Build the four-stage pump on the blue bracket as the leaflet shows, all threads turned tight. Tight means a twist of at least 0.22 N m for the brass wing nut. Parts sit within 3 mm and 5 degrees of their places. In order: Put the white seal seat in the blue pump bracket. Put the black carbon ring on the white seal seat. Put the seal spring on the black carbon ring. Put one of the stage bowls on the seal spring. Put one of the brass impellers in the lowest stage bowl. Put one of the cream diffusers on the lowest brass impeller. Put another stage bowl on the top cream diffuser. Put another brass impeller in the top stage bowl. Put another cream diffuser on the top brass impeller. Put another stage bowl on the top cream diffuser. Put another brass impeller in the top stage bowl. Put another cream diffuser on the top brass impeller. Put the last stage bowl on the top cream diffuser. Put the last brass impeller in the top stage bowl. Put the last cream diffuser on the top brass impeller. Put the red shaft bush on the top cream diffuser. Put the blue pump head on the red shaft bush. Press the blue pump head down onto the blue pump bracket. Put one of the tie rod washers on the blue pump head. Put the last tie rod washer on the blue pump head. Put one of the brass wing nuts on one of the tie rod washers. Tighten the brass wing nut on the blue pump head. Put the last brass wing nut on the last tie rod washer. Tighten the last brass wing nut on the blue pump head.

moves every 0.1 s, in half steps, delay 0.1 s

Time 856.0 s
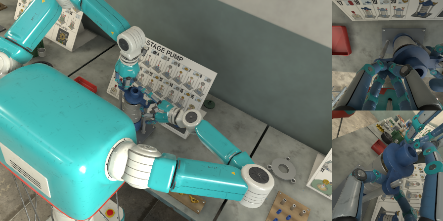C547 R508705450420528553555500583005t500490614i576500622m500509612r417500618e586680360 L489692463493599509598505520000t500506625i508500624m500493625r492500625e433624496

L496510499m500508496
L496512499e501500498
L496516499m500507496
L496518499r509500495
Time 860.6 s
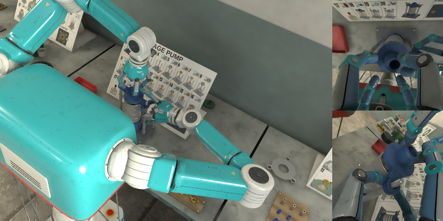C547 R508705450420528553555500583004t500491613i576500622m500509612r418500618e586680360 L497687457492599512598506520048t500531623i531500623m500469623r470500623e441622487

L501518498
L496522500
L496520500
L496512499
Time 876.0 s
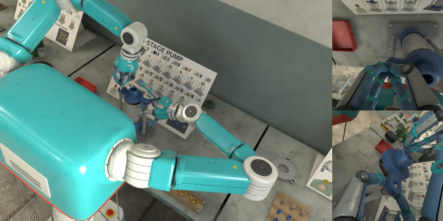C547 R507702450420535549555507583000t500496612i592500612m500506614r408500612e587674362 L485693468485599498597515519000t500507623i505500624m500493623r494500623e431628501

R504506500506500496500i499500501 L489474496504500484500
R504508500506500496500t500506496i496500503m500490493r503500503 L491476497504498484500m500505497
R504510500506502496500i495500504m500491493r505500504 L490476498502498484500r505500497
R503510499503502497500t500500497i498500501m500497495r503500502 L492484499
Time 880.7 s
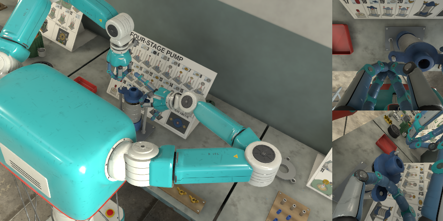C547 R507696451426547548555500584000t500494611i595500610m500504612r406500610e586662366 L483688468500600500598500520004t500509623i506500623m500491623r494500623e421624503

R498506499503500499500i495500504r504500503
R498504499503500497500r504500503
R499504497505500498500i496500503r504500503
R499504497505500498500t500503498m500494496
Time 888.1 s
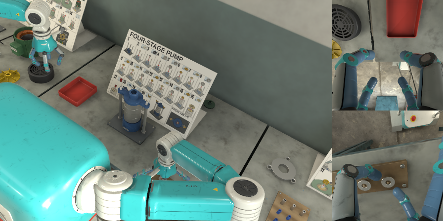C547 R530742395500600500497500600030t500478611i596500608m500522611r406500611e571665340 L414696488500600500598500521059t500536623i537500624m500463623r464500623e341639483

hold
hold
Rt500504500m500496500
Rt500505500m500495500
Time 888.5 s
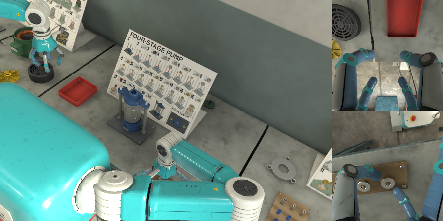C547 R530742395500600500497500600030t500478611i596500608m500522611r406500611e571666340 L414696488500600500598500521059t500536623i537500624m500463623r464500623e341639483

Rt500505500
Rt500504500m500495500
Rt500504500m500495500
Rt500504500m500495500
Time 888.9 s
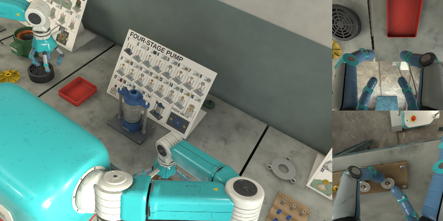C547 R530742395500600500497500600019t500484611i596500608m500516611r406500611e571666340 L414696488500600500598500521059t500536623i537500624m500463623r464500623e341639483

Rt500500499m500498499
R501498498t500502497i496500503m500495496r500500499
Ri495500504r503500502
Rt500504498i495500504m500495497r504500503
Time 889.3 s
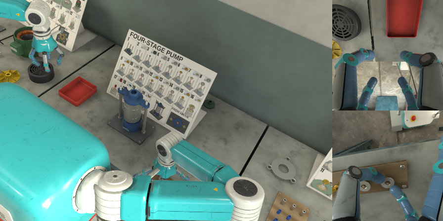C547 R530742395500600500497500600016t500485610i594500610m500515610r407500612e571666340 L414696488500600500598500521059t500536623i537500624m500463623r464500623e341639483

Rt500503499i495500504r503500502
Ri495500504r501500501
Ri494500504
R497494501i494500504r499500499
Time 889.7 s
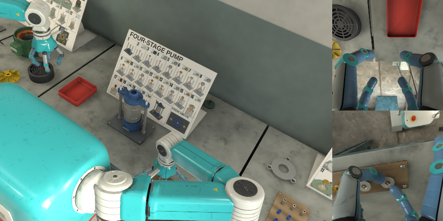C547 R530742395500600500497500600016t500485611i589500614m500515610r414500617e571666340 L413696488500600500598500521059t500536623i537500624m500463623r464500623e341639483

R492472510i494500504
R484444522i495500503
R469428538500498500500i495500503r502500501
R457426552500494500500r504500502
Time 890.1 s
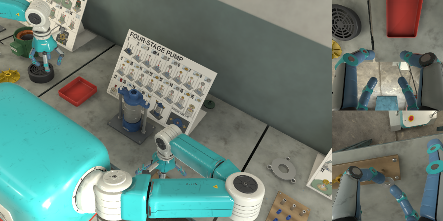C547 R526732400500600500496500600016t500485611i581500619m500514610r414500617e570662345 L413696488500600500598500521059t500536623i537500624m500463623r464500623e341639483

R452426561500494500500
R451426565500494500500r504500502e483470586
R449426562500494500500r504500502e475462585
R449428562500494500500
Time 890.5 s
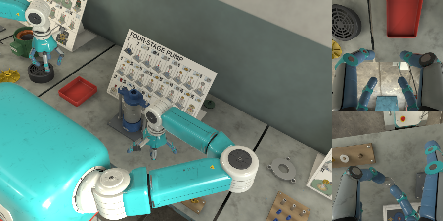C547 R518719412500600500492500600016t500485611i580500620m500514610r418500619e568658358 L414696488500600500598500521059t500536623i537500624m500463623r464500623e341639483

R449428564500494500500
R451428565500494500500
R450432567500496500500
R447434568500496500500
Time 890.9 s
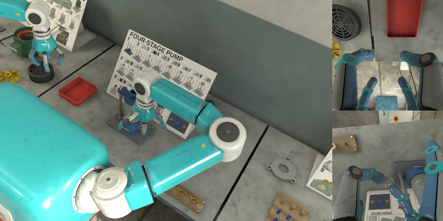C547 R506702428500600500488500599016t500485611i579500620m500514610r421500620e559649379 L414696488500600500598500521059t500536623i537500624m500463623r464500623e341639483

R446438572500494500500
R446446576502494501500
R450468584502494501500
R454490590500494500500
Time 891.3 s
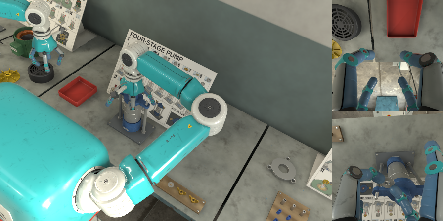C547 R496692443500600500484500599016t500485611i579500620m500514610r421500620e549645391 L413696488500600500598500521059t500536623i537500624m500463623r464500623e341639483

R461504588
R466512581503496499500e438508552
R475514563e449506539
R482514544502496501500
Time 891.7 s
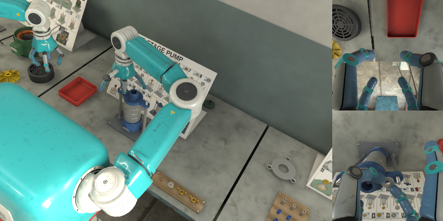C547 R487694462500600499481501598016t500485611i579500620m500514610r421500620e533647407 L413696488500600500598500521059t500536623i537500624m500463623r464500623e341639483

R490508522
hold
hold
hold
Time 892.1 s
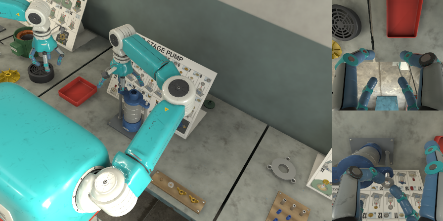C547 R486696465500600499480500598016t500485611i579500620m500514610r421500620e530648409 L414696488500600500598500521059t500536623i537500624m500463623r464500623e341639483

R500502500
R499506502
R500508500
R498508499
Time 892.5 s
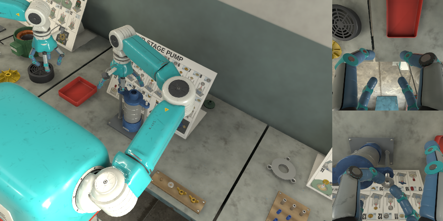C547 R486697466500600500480500598016t500485611i579500620m500514610r421500620e530648409 L414696488500600500598500521059t500536623i537500624m500463623r464500623e341639483

R499510497
R499512497
R499512497
R498510499
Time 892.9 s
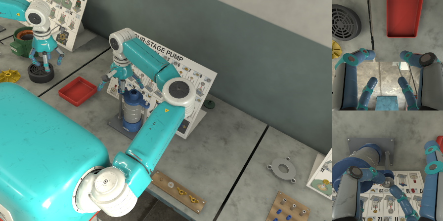C547 R486700465500600500480500598016t500485611i579500620m500514610r421500620e531650409 L414696488500600500598500521059t500536623i537500624m500463623r464500623e341639483

hold
hold
hold
R499498497t500502499m500498500
R499500497t500499500m500499500
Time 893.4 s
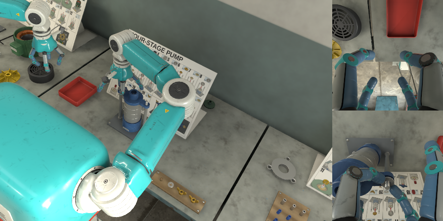C547 R486701466500600500480500598016t500485611i579500620m500514610r421500620e531651409 L414696488500600500598500521059t500536623i537500624m500463623r464500623e341639483

Rt500498500m500502500
Rt500497500m500503499
Rt500496500m500504500
Ri506500497m500504500r494500497
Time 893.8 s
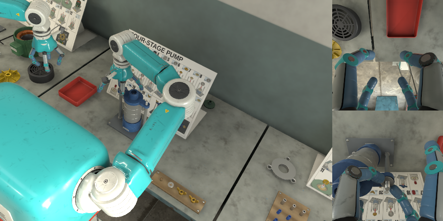C547 R486701465500600500480500598018t500484611i579500620m500515610r421500620e531651409 L414696488500600500598500521059t500536623i537500624m500463623r464500623e341639483

R501492498t500496500i511500493m500504501r490500494
R503468492i511500493m500504500r488500492
R509446482i509500494r489500492
R523444455500502500500i507500494m500502500r492500494
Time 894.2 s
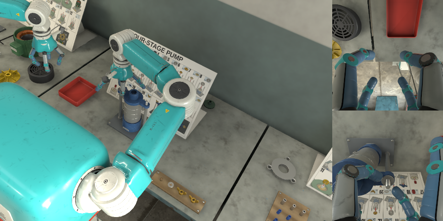C547 R486699465500600500480500598027t500479611i588500615m500520611r413500615e531650409 L414696488500600500598500521059t500536623i537500624m500463623r464500623e341639483

R537454428500504500500r495500496
R547470413500506500500e569476434
R550484410500506500500
R551504412498506499500r499500499
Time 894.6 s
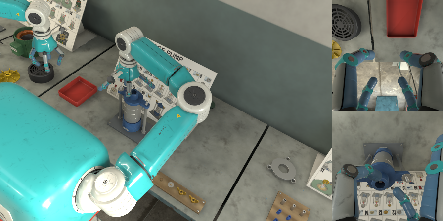C547 R493690452499600500482500598030t500478611i592500612m500522611r405500609e542644399 L414696488500600500598500521059t500536623i537500624m500463623r464500623e341639483

R554524417498506499500
R554540422
R554546424500504500500
R553548426500506500500
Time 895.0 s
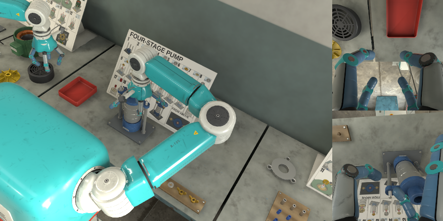C547 R505694434500600500486500599030t500478611i592500612m500522611r404500608e556646383 L414696488501600500598500521059t500536623i537500624m500463623r464500623e341639483

R555548426498506499500
R555550426498506499500e536520413
R554550428500506500500e530516407
R552550428500504500500
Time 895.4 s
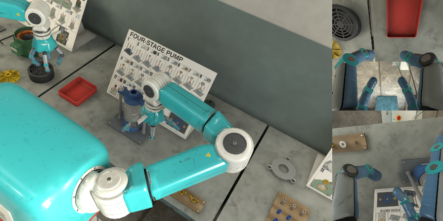C547 R518707416500600500491500600030t500478611i592500612m500522611r404500608e567652360 L414696488500600500598500521059t500536623i537500624m500463623r464500623e341639483

R552552428500504500500
R552554428500506500500
R551552431500506500500
R549550437498504499500
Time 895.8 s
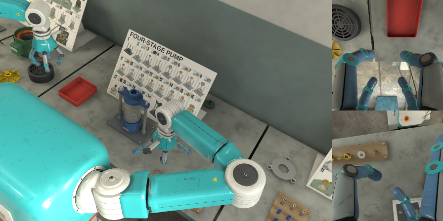C547 R528717403500600500494500600030t500478611i592500612m500522611r404500608e569655344 L414696488501600500598500521059t500536623i537500624m500463623r464500623e341639483

R542548445498504499500
R530542460500504500500
R519534473
R509518486
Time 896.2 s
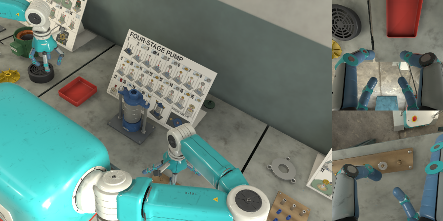C547 R537729391500600500497500600030t500478611i592500612m500522611r404500608e568658327 L414696488501600500598500521059t500536623i537500624m500463623r464500623e341639483

hold
hold
hold
R500520500
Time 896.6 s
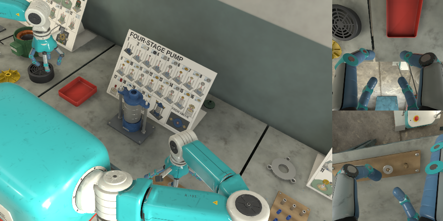C547 R538730390500600500497500600030t500478611i592500612m500522611r404500608e568658327 L413696488500600500598500521059t500536623i537500624m500463623r464500623e341639483

R500542500
R498546499
R498536499
R498524499
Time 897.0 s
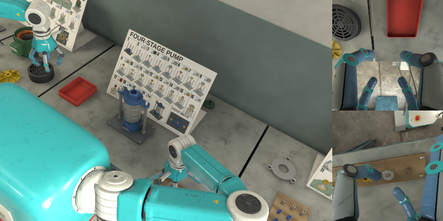C547 R538738390500600499497500600030t500478611i592500612m500522611r404500608e569661328 L414696488500600500598500521059t500536623i537500624m500463623r464500623e341639483

R501516498
R501508498
R500502500
hold
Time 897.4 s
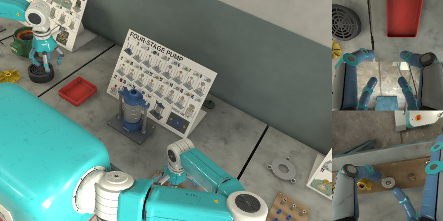C547 R538742390500600500497500600030t500478611i592500612m500522611r404500608e569664329 L414696488500600500598500521059t500536623i537500624m500463623r464500623e341639483

hold
Rt500504500i505500496m500497500
Rt500505500m500496500
Rm500496500
